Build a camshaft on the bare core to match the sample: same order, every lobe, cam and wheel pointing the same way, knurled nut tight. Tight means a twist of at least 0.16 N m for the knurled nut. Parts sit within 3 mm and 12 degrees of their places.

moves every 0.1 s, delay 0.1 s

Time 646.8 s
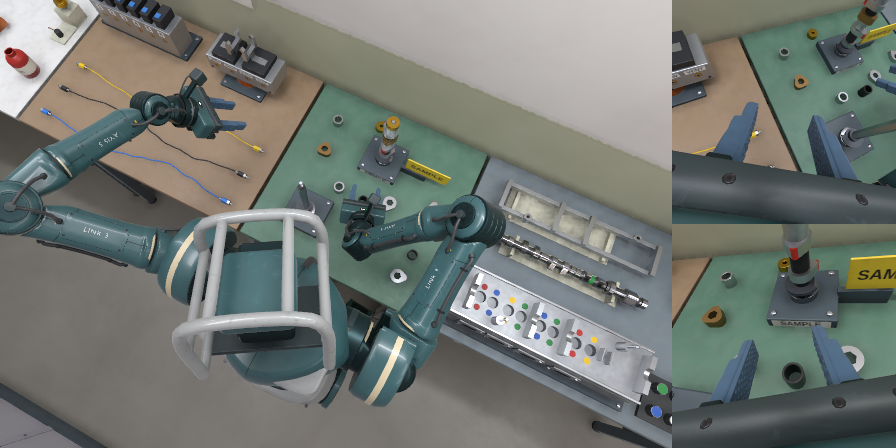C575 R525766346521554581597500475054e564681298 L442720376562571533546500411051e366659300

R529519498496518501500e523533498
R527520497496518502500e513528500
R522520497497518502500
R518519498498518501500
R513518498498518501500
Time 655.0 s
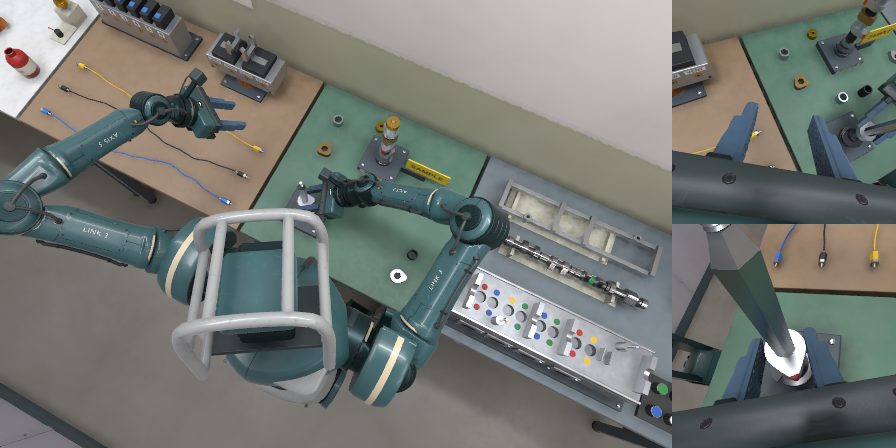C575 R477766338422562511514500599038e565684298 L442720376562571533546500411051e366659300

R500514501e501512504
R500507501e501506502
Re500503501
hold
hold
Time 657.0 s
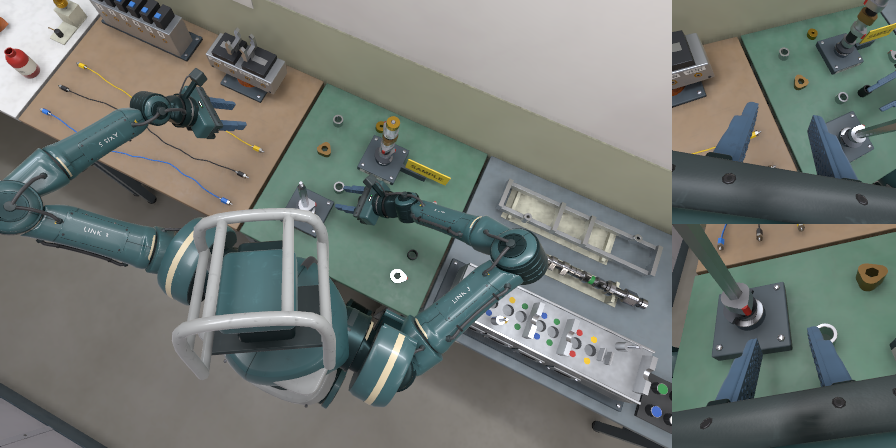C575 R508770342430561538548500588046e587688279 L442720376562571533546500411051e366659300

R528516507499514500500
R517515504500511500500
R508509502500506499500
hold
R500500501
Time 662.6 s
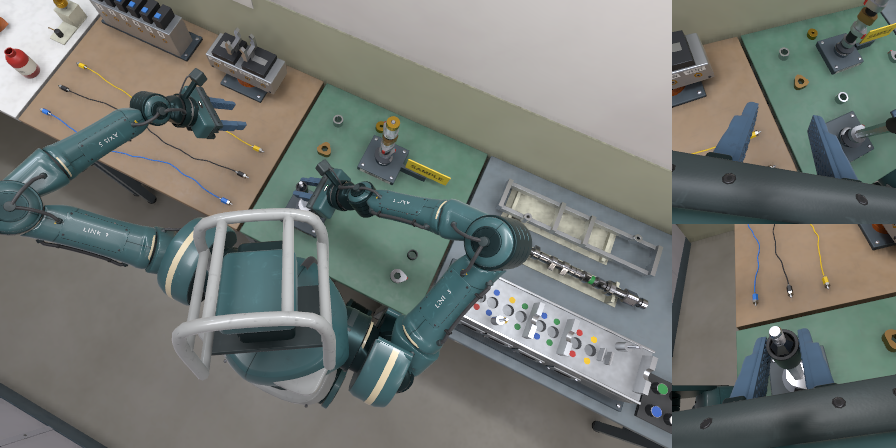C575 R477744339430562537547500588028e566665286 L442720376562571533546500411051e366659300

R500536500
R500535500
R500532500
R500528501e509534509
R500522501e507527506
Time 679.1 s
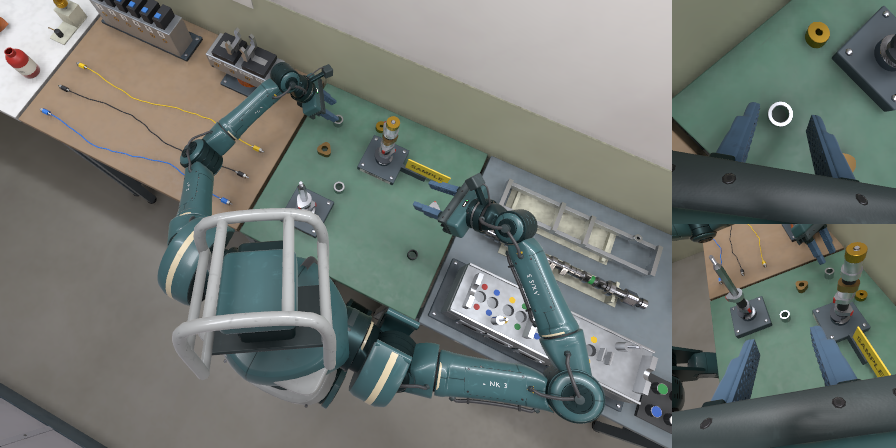C575 R554717322438560551563500577051e600694218 L503775410558581503506500400048e417742358

R544508469495505494500 L501508502
R545508469494505494500
R545506470495506495500 L499500501500500500500
R541503476496506496500
R533499483497505496500
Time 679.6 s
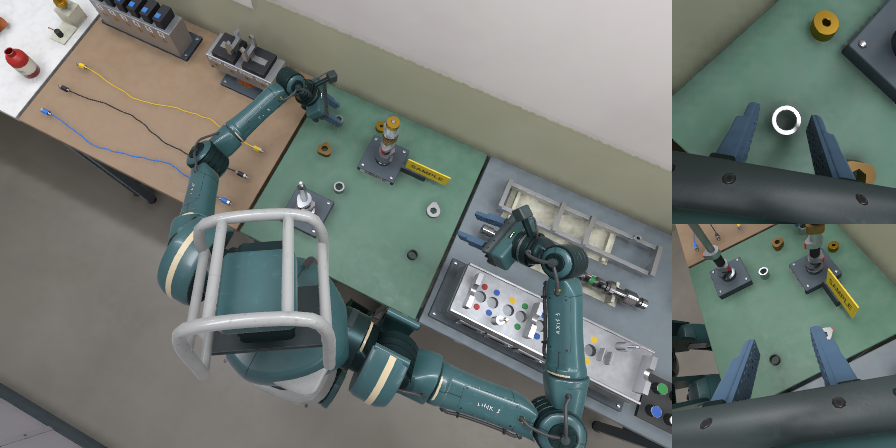C575 R579721304449569552571500570051e597707205 L504779411557582503504500400048e418743358

R521498491
R509498497499501499500 L500500500
hold
hold
hold
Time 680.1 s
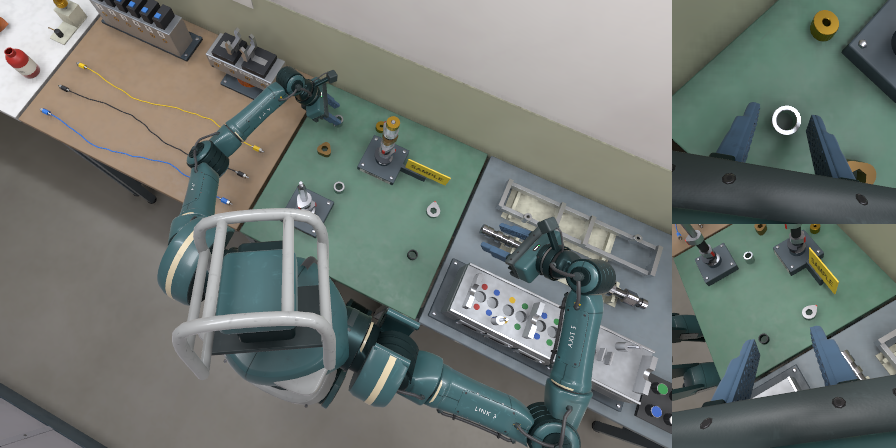C575 R586720301453571552574500568051e597707204 L504779411557582503504500400048e418743358

L502504498
L504509495
L504513496
L503513499
L502511500
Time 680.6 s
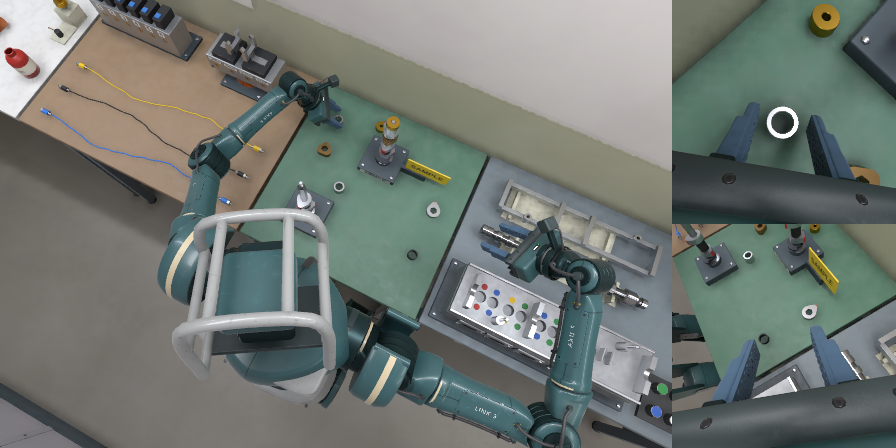C575 R586720301453572552574500568051e597707204 L505784410557582503504500400048e418745357

L501509500
hold
hold
L500500500500500500477
hold
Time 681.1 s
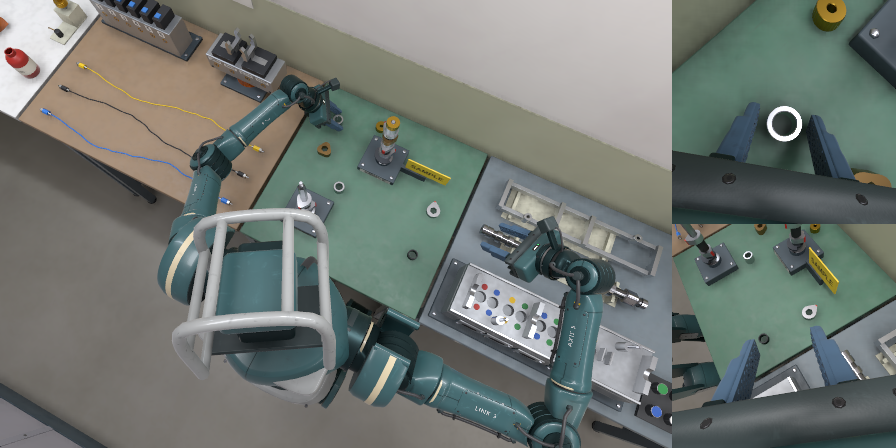C575 R586720301453572552574500568051e597707204 L506786410557582503504500400044e419745357

hold
hold
hold
hold
L500498499
L498486498500502500500
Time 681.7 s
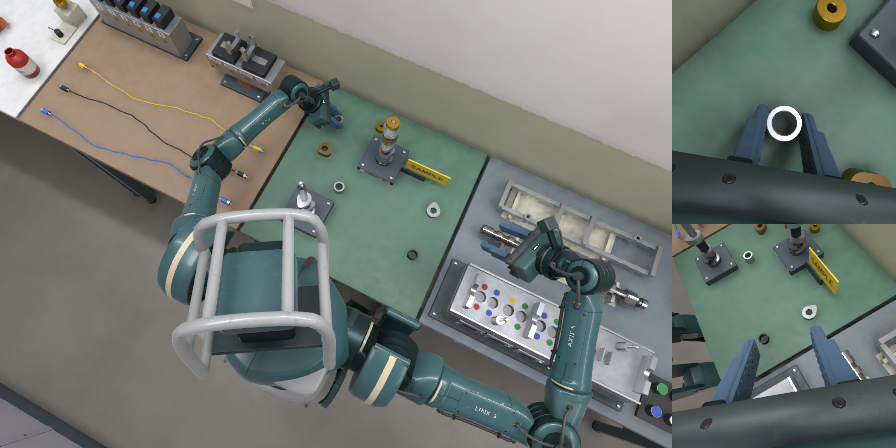C575 R586720301453572552574500568051e597707204 L506786410557582503504500400031e419745357

L496473494500505500500
L493465483500509500500
L489465472500511500500
L486466466500511500500
L485468463499510500500
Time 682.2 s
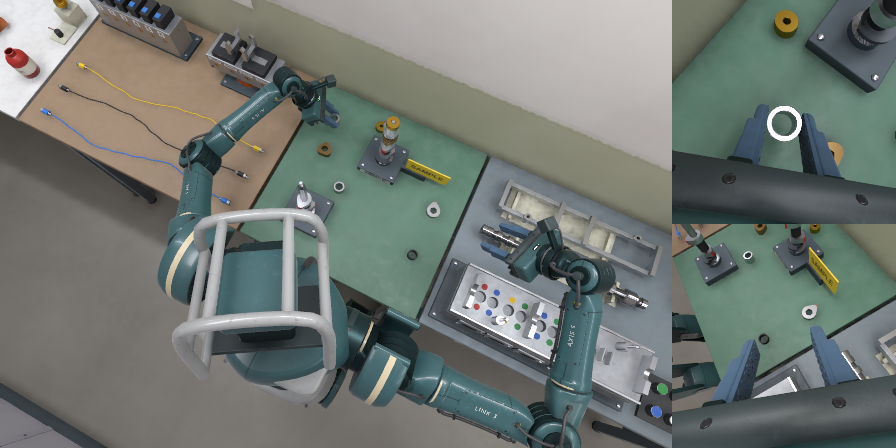C575 R586720301453572552574500568051e597707204 L501769399557582494489501401031e410741358

L484470462499510500500
L482471463499510500500
L481471463499509500500
L481471463499509500500
L480470464500509500500
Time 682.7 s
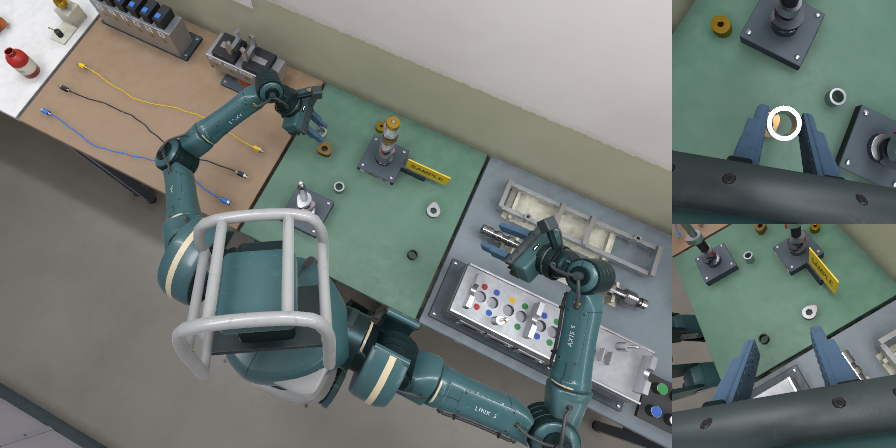C575 R586720301453572552574500568051e597707204 L491753379555582484472501404031e398737356

L479470465500509500500
L479469465499509500500
L479469465499510500500
L479469466499510500500e490491498
L479469466499511500500
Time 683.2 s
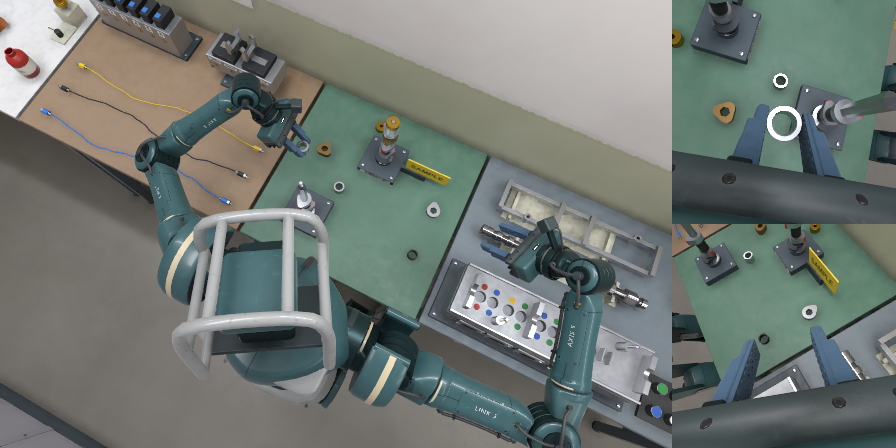C575 R586720301453572552574500568051e597707204 L479736360552582475456501410031e389731355

L481469464500512500500
L485471464500513500500
L494480471499512500500
L502490479499510500500
L504497489499506500500
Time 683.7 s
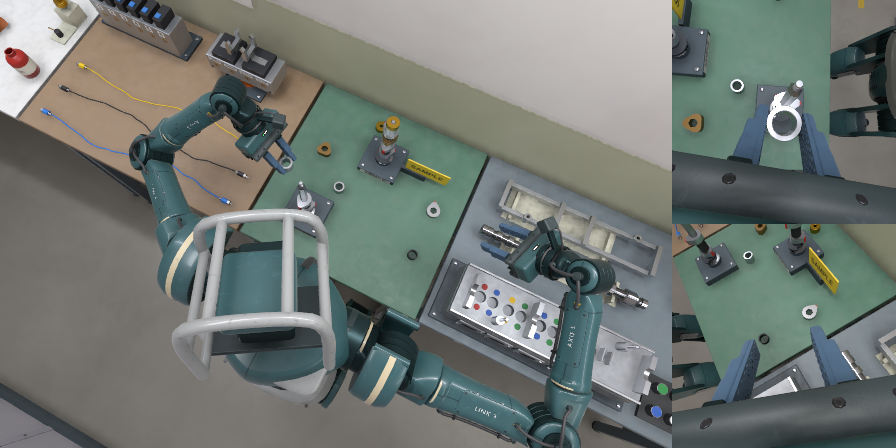C575 R586720301453572552574500568051e597707204 L473724344545582465438500422031e390727356

hold
hold
hold
L509500491
L517501483
L518506484
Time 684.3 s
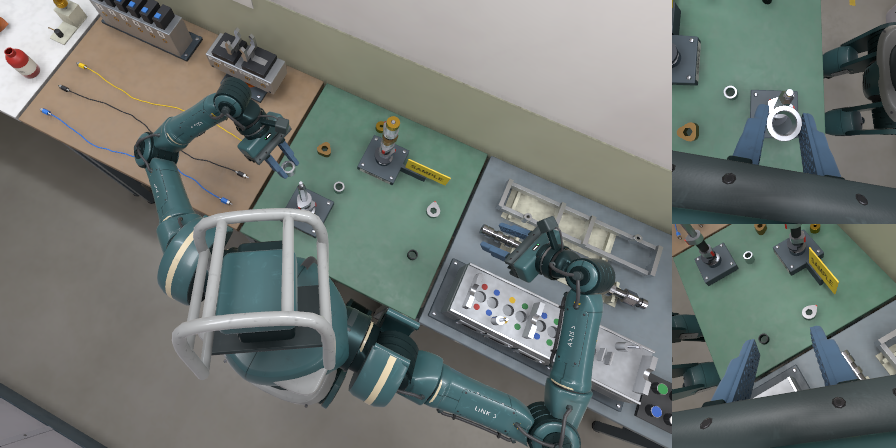C575 R586720301453572552574500568051e597707204 L476724340544582464436500423031e395727358

L513510489
R499500500 L506514494
L502516498
L500516500
L500516500
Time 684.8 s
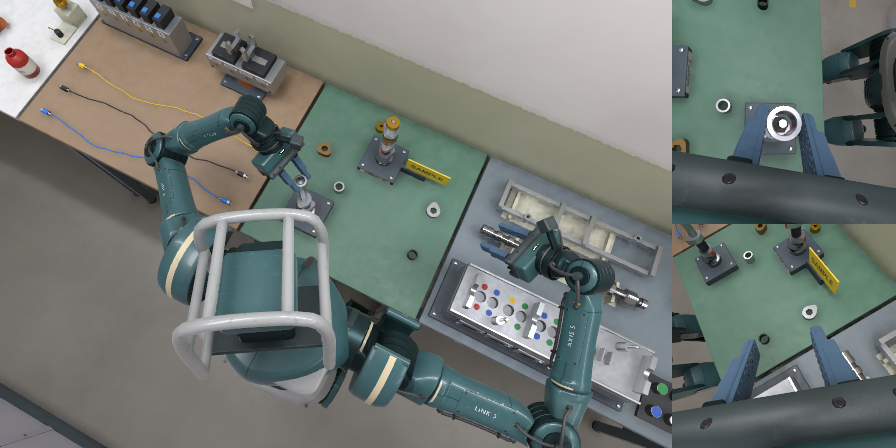C575 R586720301453572552574500568051e597708204 L481731336544582463436500423031e395731357

L500519500
L500523500
L500529501
L499533501
L500531501
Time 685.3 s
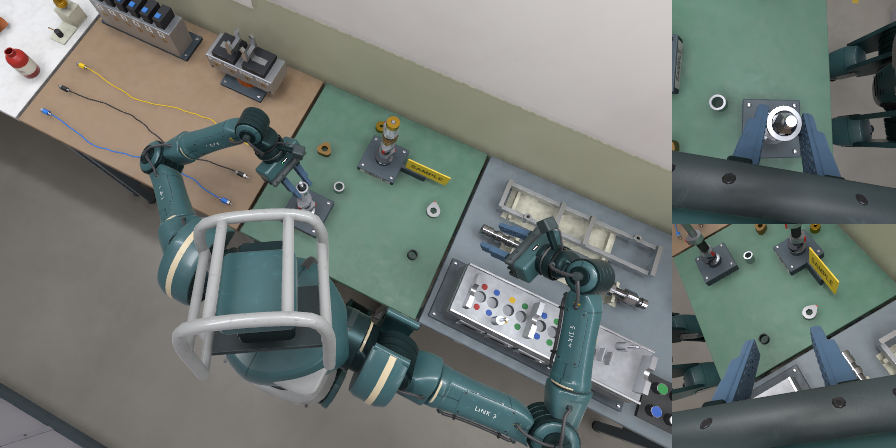C575 R586720301453572552574500568051e597708204 L481744335545582463436500423031e390737352

L500527501
L500521501
L500514501
L500507501
hold
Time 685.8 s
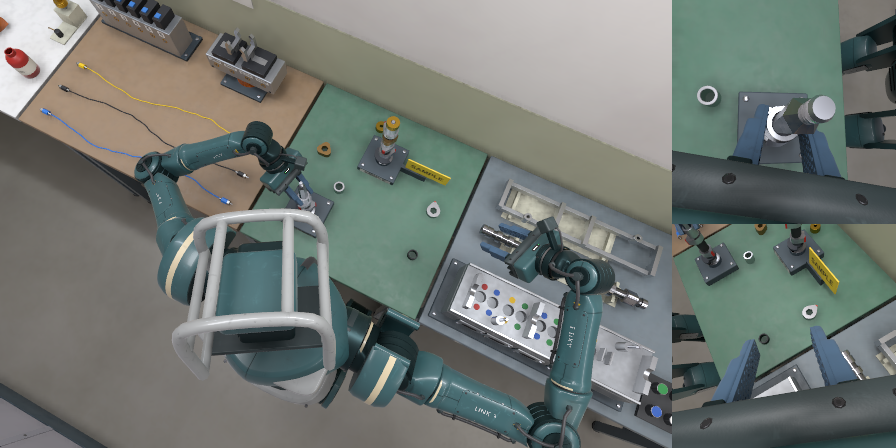C575 R586720301453572552574500568051e597708204 L481755335545581463436500423031e387740349

L500502501501500501500
hold
hold
L500502501500500500517
hold
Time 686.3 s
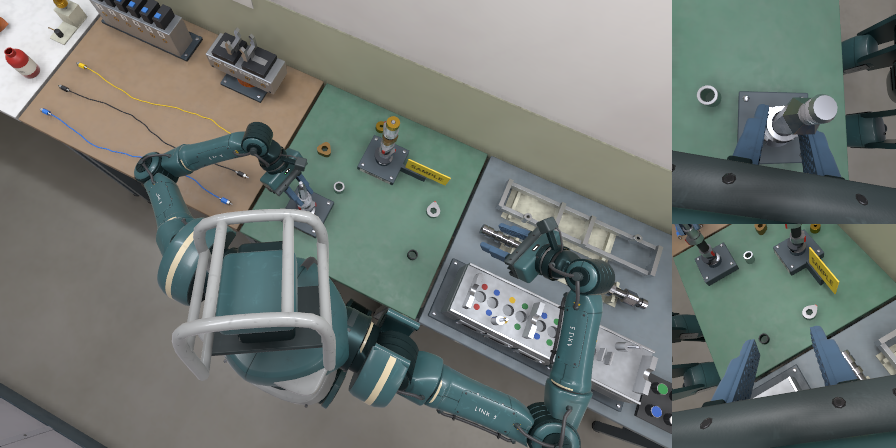C575 R586720301453572552574500568051e597708204 L481755335545582463436500423031e387740349

hold
hold
L498498501
L489491508
L480483516500499500500
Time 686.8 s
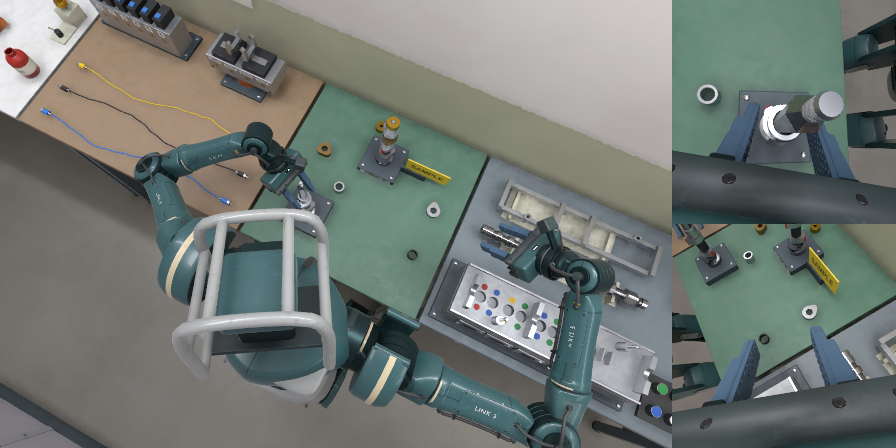C575 R586720301453572552574500568051e597708204 L480756336545582463436500423048e387740349

L477481521500495500500
L479484523499490499503
L487491525499485498500
L495498526499483498503
L503505528499482498500
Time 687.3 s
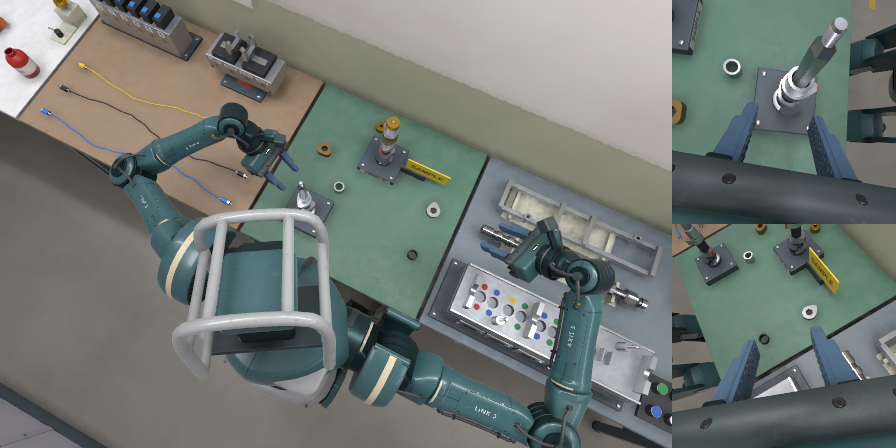C575 R586720301453572552574500568051e597708204 L470748347551581470448501415051e375732345

L509509530499481498500
L514514530499482498500
L517517531500482497504
L519520532500481497500
L521522531500481498500
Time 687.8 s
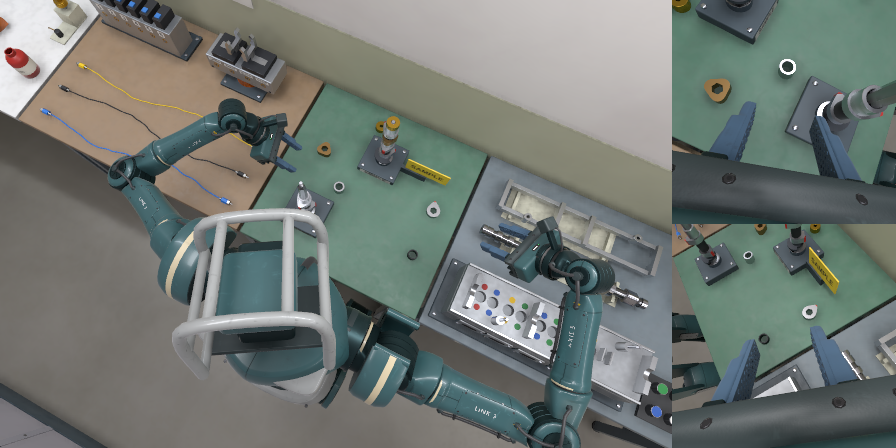C575 R586720301453572552574500568051e597708204 L477754365562577490483500401055e377735344

L522524530500482498500
L521525529501482497500
L520527526501481497500
L519528523501481498500
L516528519501482498500
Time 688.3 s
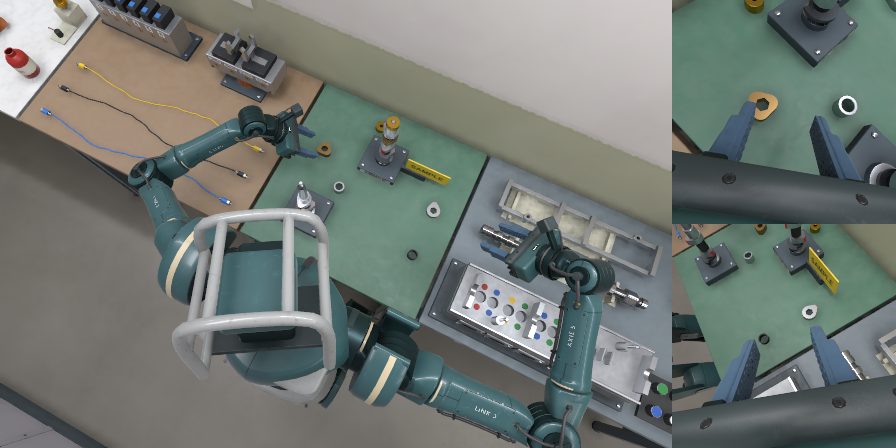C575 R586720301453572552574500568051e597708204 L489768381566574512518500402055e386745346

L513527515502482498500
L509523509502485498500
L505517504501489498500
L501510502500493499500
hold
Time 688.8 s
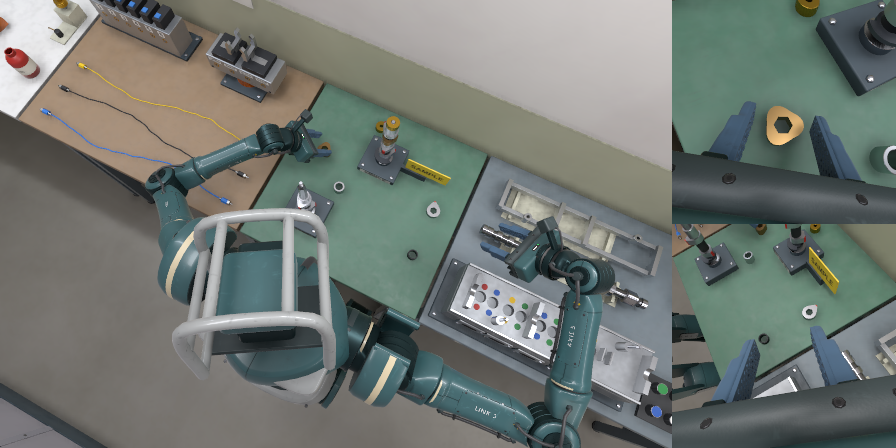C575 R586720301453572552574500568051e597708204 L494780386563572530544500410055e390753343

hold
hold
L502503497
L504505496500501500500
L504507497
L502508499
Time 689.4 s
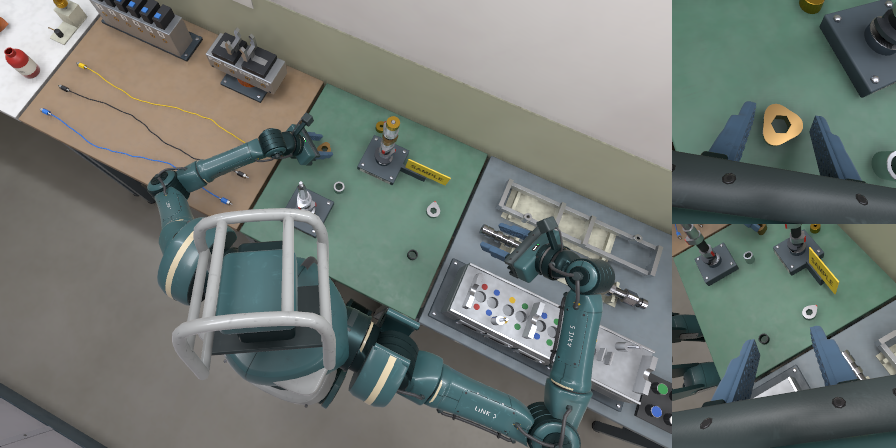C575 R586720301453572552574500568051e597708204 L495781385563572530544500410055e391754342

L501509500
L501510500
hold
L500502500
hold
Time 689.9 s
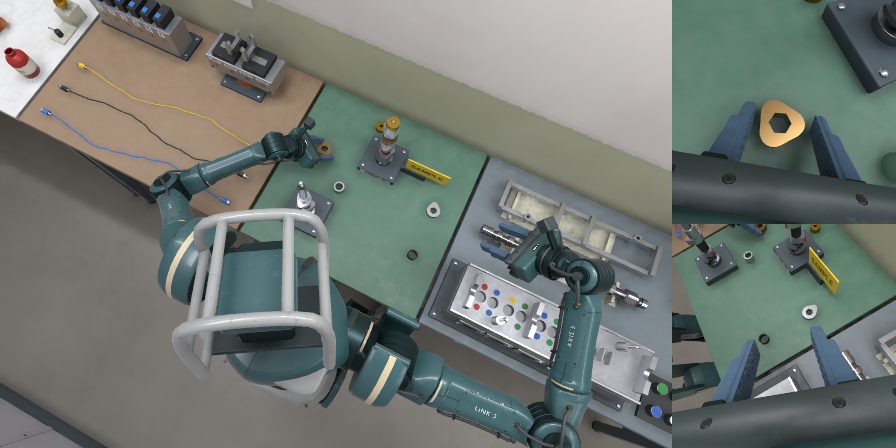C575 R586720301453572552574500568051e597708204 L495785385563572530544500410055e391755342

L500500501500500501480
hold
L500500500
hold
hold
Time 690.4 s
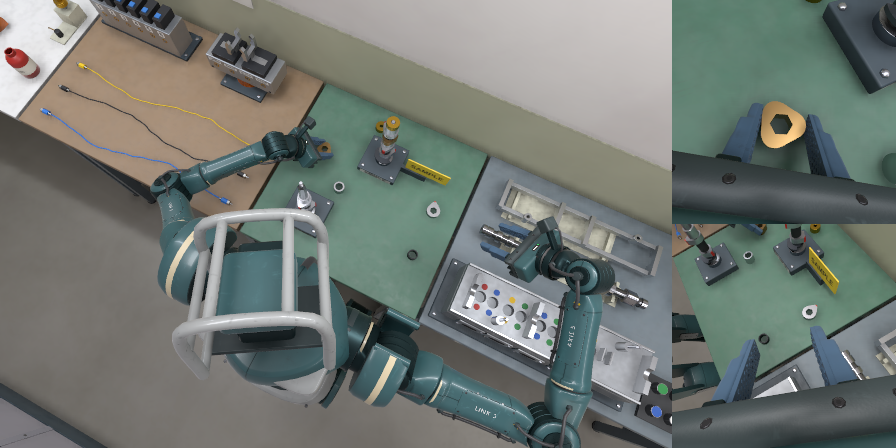C575 R586720301453572552574500568051e597708204 L495785386562572530544500410042e391755342

hold
L499492499500501500500
L497477497500504499500
L495462493500508499500
L492455487500513500500
L490453481500517500500
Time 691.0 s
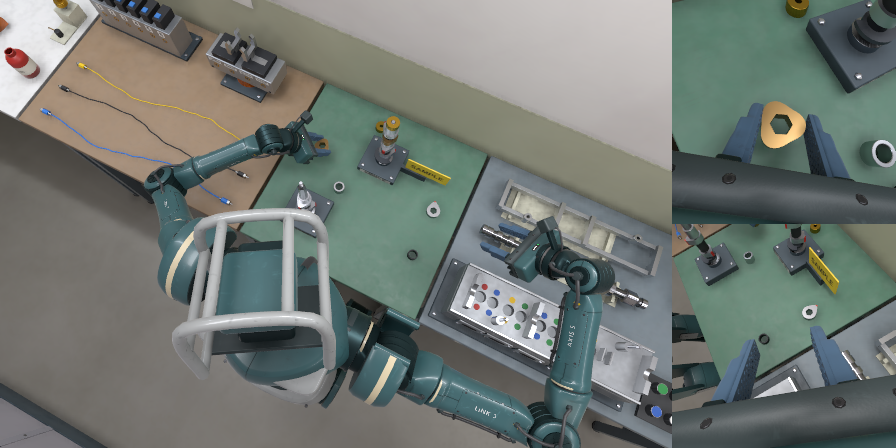C575 R586720301453572552574500568051e597708204 L493772382566572523533500406042e387748345

L487454476500518500500
L484457474500518499500
L481460473500519499500
L478461473500519500500
L477463473500519500500
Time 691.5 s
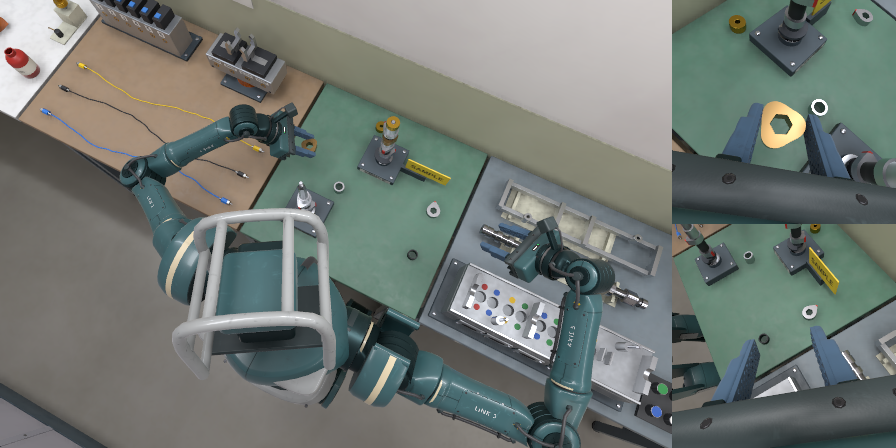C575 R586720301453572552574500568051e597708204 L483749369569572500500501400042e378735345

L476464472499519500500
L476465473499518500500
L477467474500518500500
L479469474500519499500
L483473475499519499500
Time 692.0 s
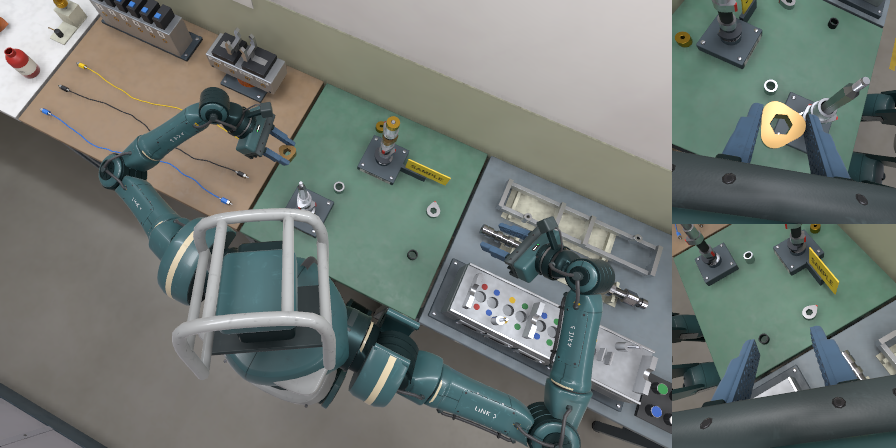C575 R586720301453572552574500568051e597708204 L470731354565572477466501406042e372727343

L489478475499518500500
L498485478500516500500
L507493482500514500500
L509498488499509500500
L505500495
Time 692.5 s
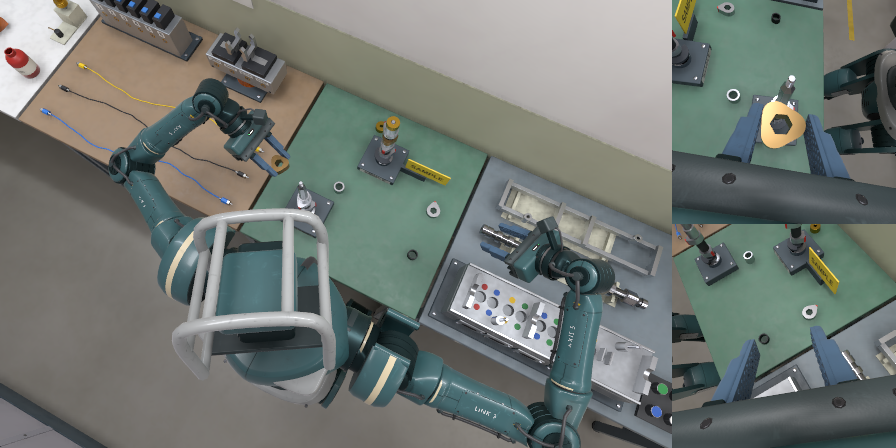C575 R586720301453572552574500568051e597708204 L469725344557572460442500419042e379728349

hold
L500500500500500500500
hold
hold
L509500492
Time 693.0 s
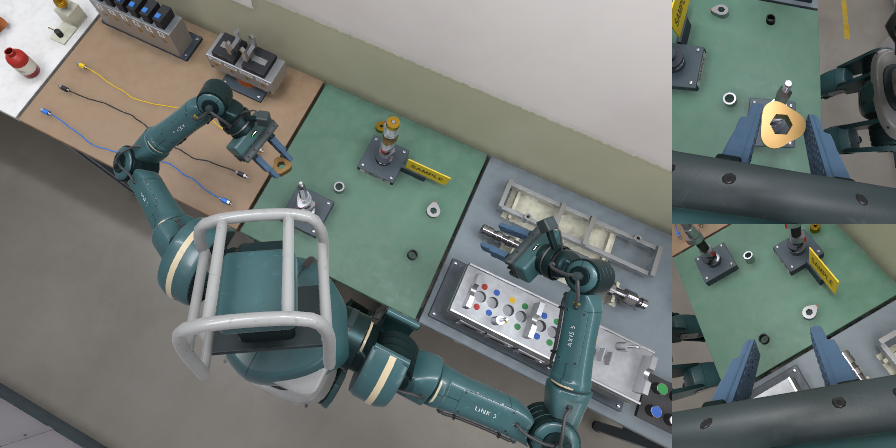C575 R586720301453572552574500568051e597708204 L470725344556572460442500419042e380728349

L519500485
L524501482500501500500
L524502482
R500500500 L516508488
L507515495
